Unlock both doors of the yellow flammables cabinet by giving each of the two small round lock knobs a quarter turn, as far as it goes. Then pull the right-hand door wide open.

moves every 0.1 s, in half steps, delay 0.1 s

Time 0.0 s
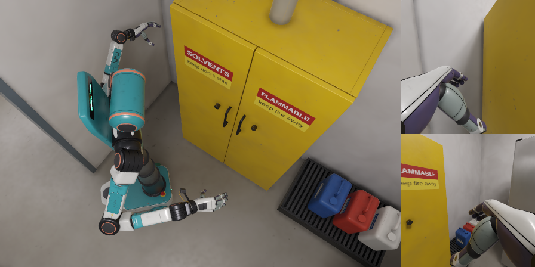C566 R529868332544566561590463476093t515490622i521603619m504605623r487605619l472601598e407862297 L445846561576565500464542417093t515510622i521397619m504395623r487394619l472398598e377871478

hold
R503498506504502502500t500504500i500497501m500496500r500496500l500498501 L491500487t500496500i500503501m500504500r500504500l500502501
R510494519508504505500t500507500i500494502m500493500r500493500l500495503 L479504466t500493500i500506502m500507500r500507500l500505503
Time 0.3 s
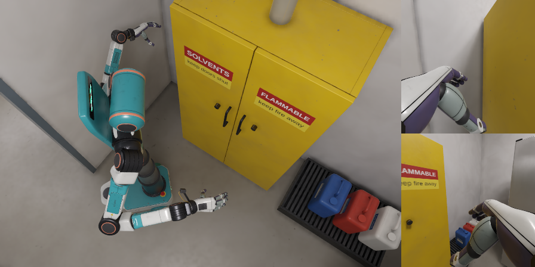C566 R530868333544565562590464475093t515491622i521603619m504604623r487605620l472601599e408863297 L444846560576565500464542417093t515509622i521397619m504396623r487395620l472399599e376871476

R519492532513506507500t500510500i500491503m500490500r500490500l500493504 L467512443t500490500i500509503m500510500r500510500l500507504
R526490541519508508500t500511500i500490503m500489500r500490500l500494503 L457522424t500489500i500510503m500511500r500511500l500506503
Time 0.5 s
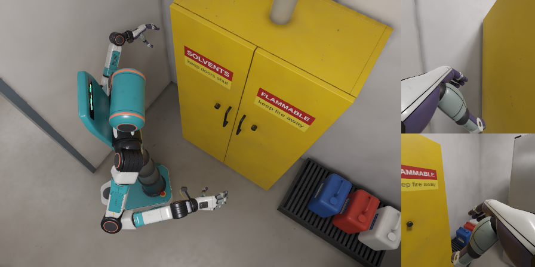C566 R532867336543564564590468471086t515497622i521598621m504598623r488598620l472597601e411867301 L441847554576565500464542417086t515503622i521402621m504402623r488401620l472403601e374872470

R528488547521508510500t500511500i500489502m500489500r500489500l501493503 L459536418500500502500t500489500i500511502m500511500r500511500l501507503
R530486549521508510500t500511500i500489501m500489500r500489500l501492503 L469550419497500506500t500489500i500511501m500511500r500511500l501508503
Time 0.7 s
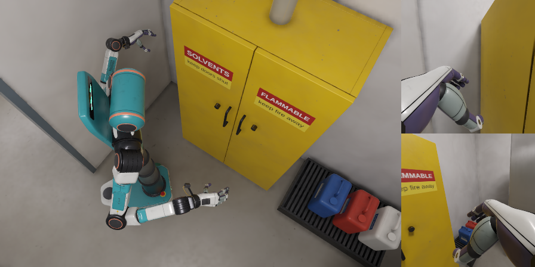C566 R535866341543560568590474466073t515504622i521591622m504591623r488592620l472593603e415872306 L436851545576565501464542417073t515496622i521409622m504409623r488408620l472407603e373874459

R530488549519508510500t500510500i500489501m500489500r500489500l501491503 L483564424496502520500t500490500i500511501m500511500r500511500l501509503
R530488549517508508500t500507500i500490500m500489500r500489500l500490503 L496572431495502536500t500493500i500510500m500511500r500511500l500510503
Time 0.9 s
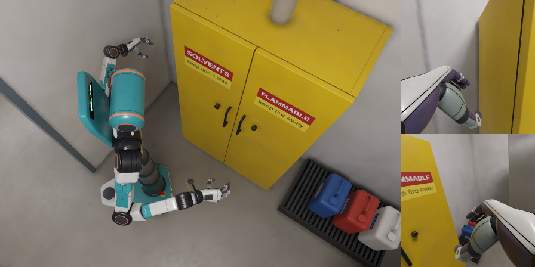C566 R538864347543556571590480461060t515510622i521584623m504585623r488585620l472588605e421876312 L434858537571570500462539416059t515490622i521416623m504415623r488415620l473412605e372874449

R530488551517508508500t500506500i500495500m500495500r500496500l500491502 L509578441496500540500t500494500i500505500m500505500r500504500l500509502e471480447
R530486551517508508500t500505500i500497500m500495500r500496500l500497501 L519582445499500536500t500495500i500503500m500505500r500504500l500502501e458468452
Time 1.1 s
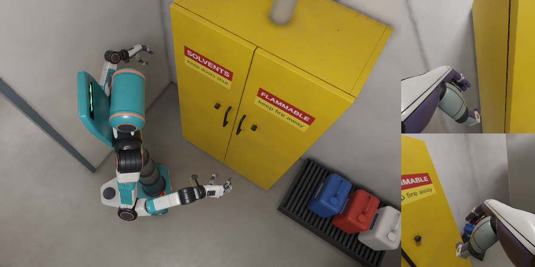C566 R541863352544553573589485457050t515514622i521579623m504579623r488579620l472581606e426880318 L434867530560580499457531415050t515486622i521421623m504421623r488421620l472418606e369873443

R530486549515506507500m500499500r500497500l500497501 L531584451503502532500m500501500r500503500l500503501e455464462
R528488549513506507500t501506498i500492499m500495499 L540582453507502531500t500494498i500508499m500505499e464468477
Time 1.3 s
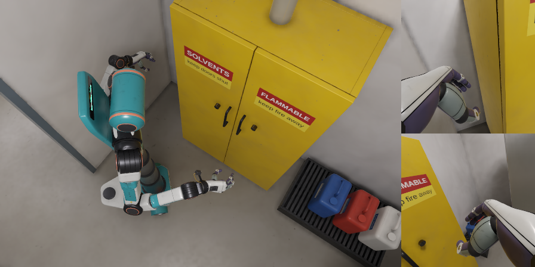C566 R545861358544549575588490454046t515517622i521578623m504578623r488578620l472580607e431883324 L437876525549587499453526416046t515483622i521422623m504423623r488422620l472419607e364869438

R530488551514506505500t500497500i500498500m500499500l500501500e540512542 L550580456511502529500t500503500i500502500m500501500l500499500e481484488
R530488551514506505500t500499500m500499500l500499500e540508526 L560576457515502530500t500501500l500501500e500500496
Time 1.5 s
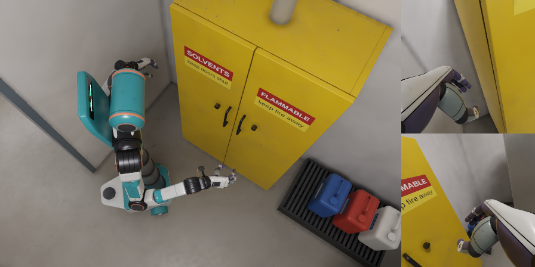C566 R547860362545547576588494452041t516519621i521575623m504576623r488577620l472579607e433883327 L441883521542591501450524417041t515481621i521425623m504424623r488423620l472421607e362867437

R530488549514504505500t500503500i500499500m500499500e539504516 L570566456520504528500t500497500i500501500m500501500e518516500
R530488549514504503500t501520496i499490499m500494499e539502516 L576554457526504528500t501480496i499510499m500506499e534526499
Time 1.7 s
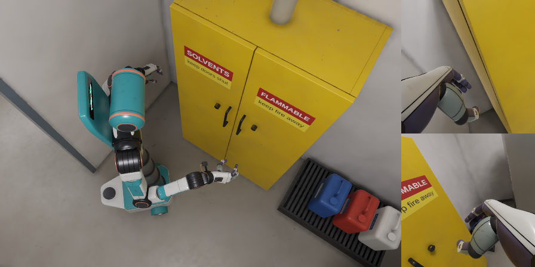C566 R551859369545543578587499450043t515518622i521575623m504576623r488577620l472579607e440884331 L449893516529595509446524419043t515483622i521425623m504424623r488424620l472421607e363868436

R530488549512504501500t500501500i500501500m500501500l500501500e537500513 L582540455534506527500t500499500i500499500m500499500l500499500e545530494
R528488551512504501500m500502500l501500500e537500515 L584524455542508526500t500504501m500498500l500501500e547530490
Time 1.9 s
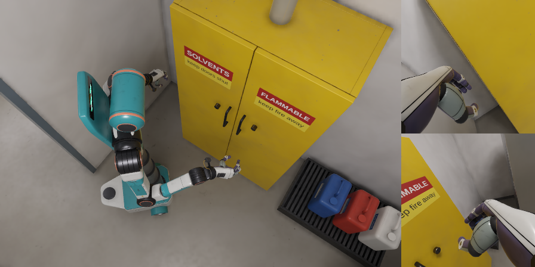C566 R555857375546540579586502449028t516528620i521570623m504573622r488577620l472579607e444884333 L458898511520596520442528424028t516472620i521430623m504427622r488424620l472421607e368872435

R528486551512504501500l500499500e539498516 L585504451544508520500l500501500e545528494
R528486549510506501500i500502500l500499500e541496510 L587488450541508514500i500498500l500501500e544526504
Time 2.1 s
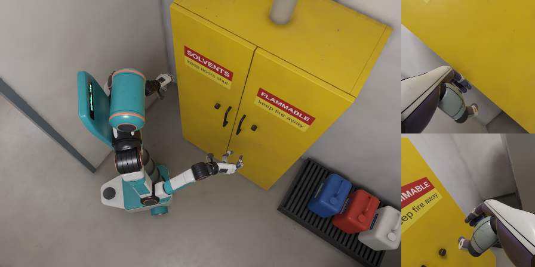C566 R557856379547537580585504448039t515521622i521575623m504576623r488577620l473579607e446884334 L465899508514594531438533429039t515479622i521425623m504424623r488424620l472422607e371873435

R528486549510504499500t500499500e540492504 L587472450539510508500e540524520
R530488551510504499500e537494513 L583460449538510503500l501501500e537522537
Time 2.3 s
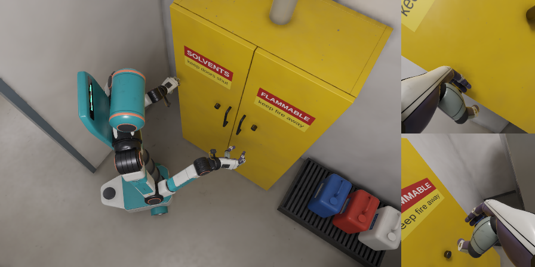C566 R561854386549533581584507446042t515519622i521576623m504576623r488577620l472578607e453884335 L477896501511587548433542439042t515481622i521424623m504424623r488424620l472422607e378877436

R530488551508504499500e539492514 L575450449536510499500e535520553
R528488551508504497500l500499500e539490508 L571444452534510497500e540520568
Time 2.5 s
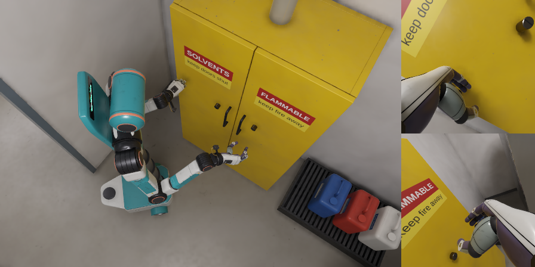C566 R564853391550531581583508445042t515519622i521576623m504576623r488577620l472578607e457883337 L486890496513580559431550447042t515481622i521424623m504424623r488424620l473423607e382880441

R528488549509504495500e535492513 L567440452533510495500e549520577
R528488549509502495500l500501500e535492517 L563436451531510495500l500501500e559516582
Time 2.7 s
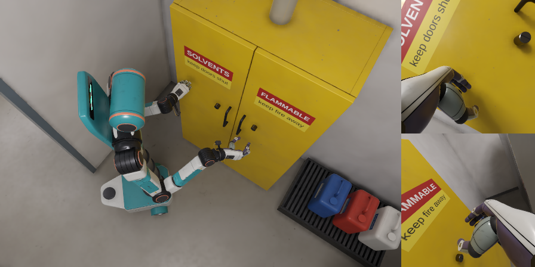C566 R567852397552527581583509444042t515519622i521576623m504576623r488577620l472577607e461882338 L493884491517571568431558457042t515481622i521424623m504424623r488424620l473423607e387882450

R528488551509502495500l500501500e537488511 L558436453535512489500e556510567
R528488551509502493500e539484508 L556436455540516483500e544506542
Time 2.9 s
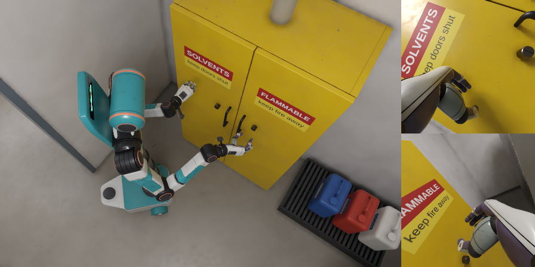C566 R571850403553523582582509444042t515519622i521576623m504576623r488577620l472578607e465881340 L500876486522561576431565468042t515481622i521424623m504424623r488424620l473424607e393883457

R528488549509502491500e539486510 L554438455540516481500e540506524
R528488549509502491500e534488521 L554436453538516481500
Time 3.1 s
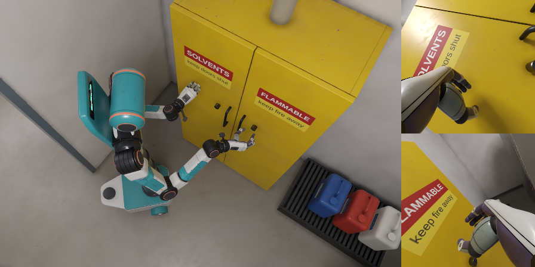C566 R573849407554520582582508444042t515519622i521576623m504576623r488577620l472578607e467880340 L505870483528550582433572479042t515481622i521424623m504424623r488424620l473424607e396884459

R530488551509502491500e532488523 L556434453534516481500
R530488551509500489500e535484517 L558434455530516481500
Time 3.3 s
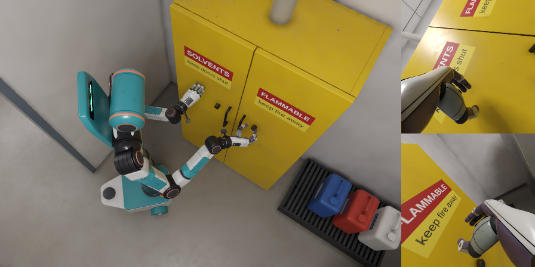C566 R576848412555515582582507443042t515519622i521576623m504576623r488577620l472578607e471878342 L511863477536536586438578493042t515481622i521424623m504424623r488424620l473424607e401884461

R528488549507500487500e535482515 L558438453530518481500
R528490547507500485500e532482519 L561440449530518479500
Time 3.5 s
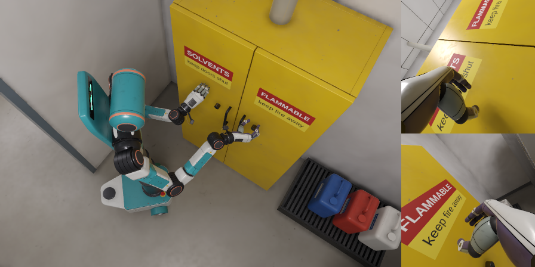C566 R580846419556509582582504444042t515519622i521576623m504576623r488577620l472578607e477876345 L520853471545520587445583509042t515481622i521424623m504424623r488424620l473424607e410885463

R524490542507498487500e528484519 L556450457524516478500
R521492536507498489500e520490522 L547464466520514482500
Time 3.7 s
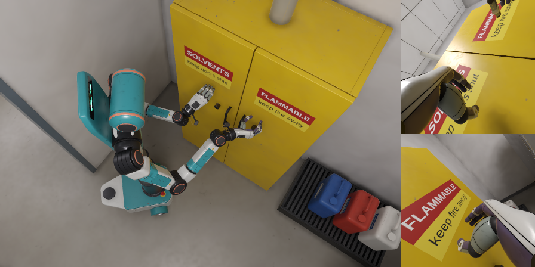C566 R583845424556504583583502444042t515519622i521576623m504576623r488577620l472578607e480874347 L526847466551508585453586520042t515481622i521424623m504424623r488424620l473424607e417885465

R512494521505500492500 L528480478513510489500
L511490491
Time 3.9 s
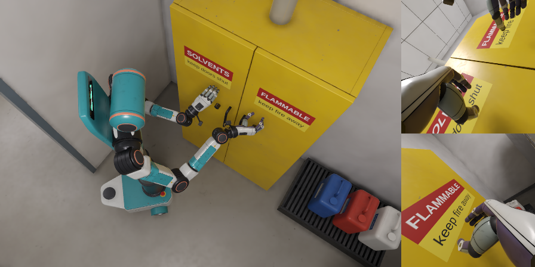C566 R585845427556500583583500444042t515519622i521576623m504576623r488577620l472578607e481873350 L530845463555501584458587527042t515481622i521424623m504424623r488424620l473424607e421884467

hold
L498500500
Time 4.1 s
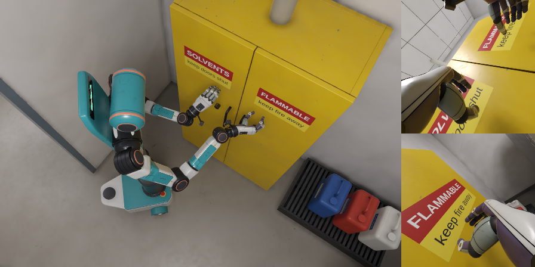C566 R585844427556500583583500444042t515519622i521576623m504576623r488577620l472578607e481873350 L531844463555500583458587527042t515481622i521424623m504424623r488424620l473424607e422884467

R500500500
hold
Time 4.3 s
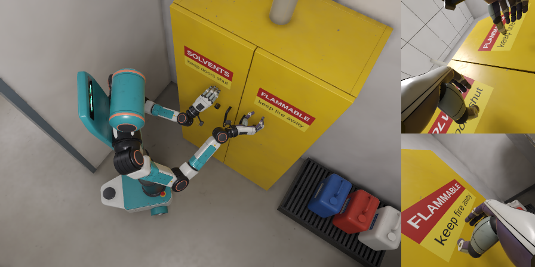C566 R585844427556500583583500444042t515519622i521576623m504576623r488577620l472578607e481873350 L531844463555500583458587527042t515481622i521424623m504424623r488424620l473424607e422884467

hold
hold
hold
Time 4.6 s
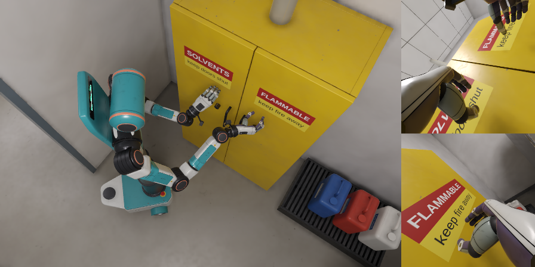C566 R585844427556500583583500444042t515519622i521576623m504576623r488577620l472578607e481873350 L530844463555500583458587527042t515481622i521424623m504424623r488424620l473424607e421884467

L498500502
R500504500 L498504502
R500514500e502514498 L498514500e498516498
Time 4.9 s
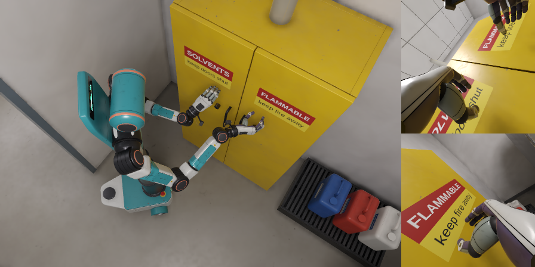C566 R585844427556500583583500444042t515519622i521576623m504576623r488577620l472578607e481874350 L530845463555500583458587527042t515481622i521424623m504424623r488424620l473424607e421884467

R500526500e502528496 L500526500e498530496
R500536500e502538498 L500534500e498540496
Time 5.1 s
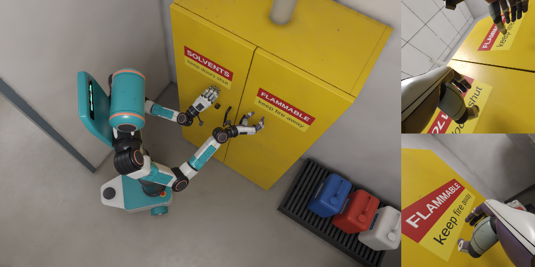C566 R585847427556500583583500444042t515519622i521576623m504576623r488577620l472578607e481876350 L530847463555500583458587527042t515481622i521424623m504424623r488424620l473424607e421887467

R500540500e500542500 L500540500e498542496
R498548500e496546502 L500550500e496544498
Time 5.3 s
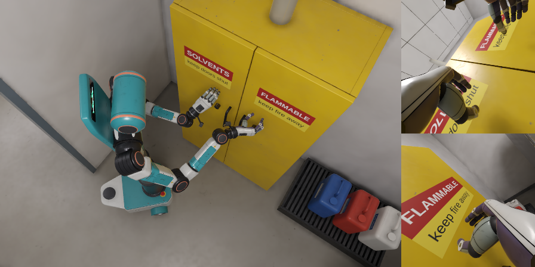C566 R585850427556500583583500444042t515519622i521576623m504576623r488577620l472578607e481879350 L530850463555500583458587527042t515481622i521424623m504424623r488424620l473424607e421890467

R498550500e494546501 L500550500e496542498
R500546500e498544502 L500544500e496542498
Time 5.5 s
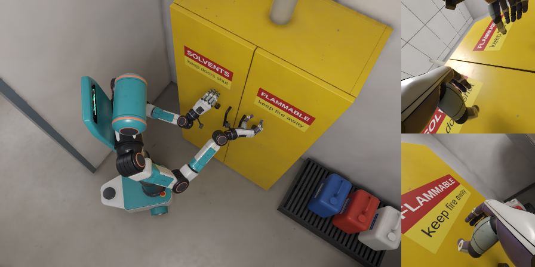C566 R585857427556500583583500444042t515519622i521576623m504576623r488577620l472578607e481886350 L530857463555500583458587527042t515481622i521424623m504424623r488424620l473424607e420897466

R500542500e500542500 L500540500e498542498
R500540500e500542500 L500540500e498542500
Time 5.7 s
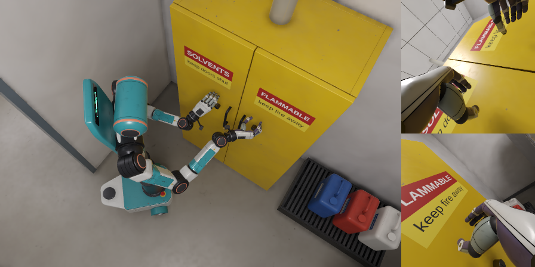C566 R585862427556500583583500444042t515519622i521576623m504576623r488577620l472578607e481891350 L530862463555500583458587527042t515481622i521424623m504424623r488424620l473424607e420901466

R500538500e502542498 L498538500e498542500
R498540500e502542498 L498540498e498542500
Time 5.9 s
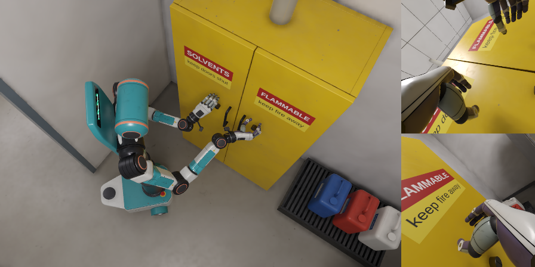C566 R585866427556500583583500444042t515519622i521576623m504576623r488577620l472578607e481895350 L530866463555500583458587527042t515481622i521424623m504424623r488424620l473424607e420906466

R498542498e500544500 L500542498e498542500
R500540500e500544500 L500540500e500542498
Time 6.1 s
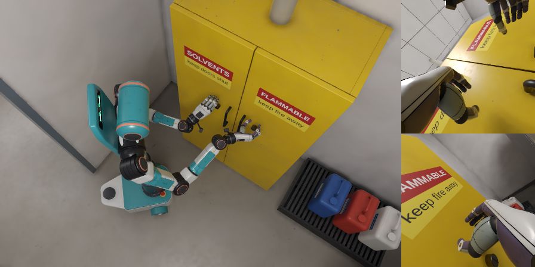C566 R585871427556500583583500444042t515519622i521576623m504576623r488577620l472578607e481900350 L530871463555500583458587527042t515481622i521424623m504424623r488424620l473424607e420910466

R500540500e502542500 L500540500e498542500
R500538500e502542500 L500540500e498542500
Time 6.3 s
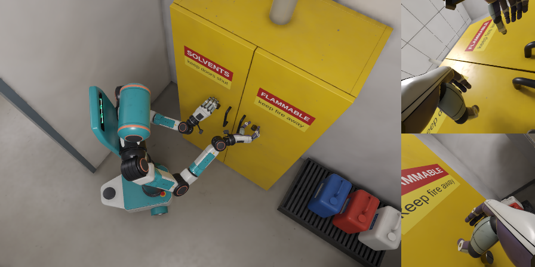C566 R585874427556500583583500444042t515519622i521576623m504576623r488577620l472578607e481902350 L530874463555500583458587527042t515481622i521424623m504424623r488424620l473424607e420913466

R498540500e500542500 L500540500e498542500
R498540500e500542500 L500540500e498542500
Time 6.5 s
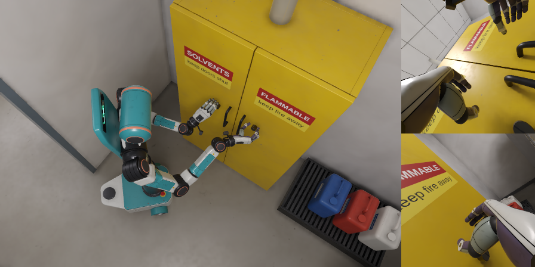C566 R585879427556500583583500444042t515519622i521576623m504576623r488577620l472578607e481907350 L530879463555500583458587527042t515481622i521424623m504424623r488424620l473424607e420917466

R500540500e500542500 L498540500e498542500
R500540500e502542500 L498538500e498542500
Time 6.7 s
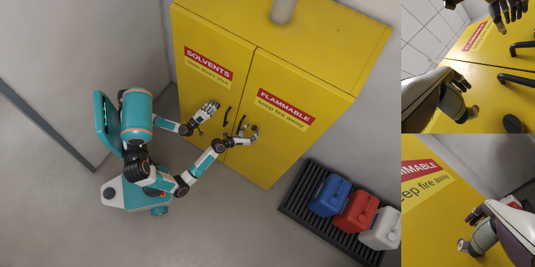C566 R585885427556500583583500444042t515519622i521576623m504576623r488577620l472578607e481914350 L531885463555500583458587527042t515481622i521424623m504424623r488424620l473424607e420924466

R500536500e504542498 L500536500e500542500
R500540500e502544498 L500540500e500542500
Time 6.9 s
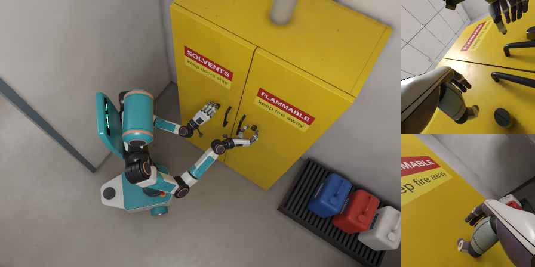C566 R585889427556500583583500444042t515519622i521576623m504576623r488577620l472578607e481919350 L530889463555500583458587527042t515481622i521424623m504424623r488424620l473424607e420929466

R500540500e502544498 L500540500e498542498
R498538500e502544500 L500538500e498542498
